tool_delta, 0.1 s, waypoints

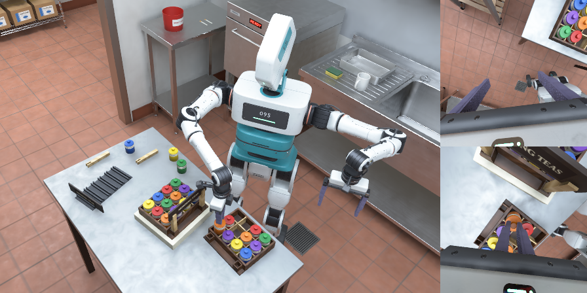R 48 1287 917, 1 100 0, 33 0 94, 16. L 496 1157 890, 0 100 0, -94 0 34, 128. Base. Camera 1406, 3 69 72, 100 -4 0

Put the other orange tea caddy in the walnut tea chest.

R500500516500501499484 L500499500500500499500 B499500500
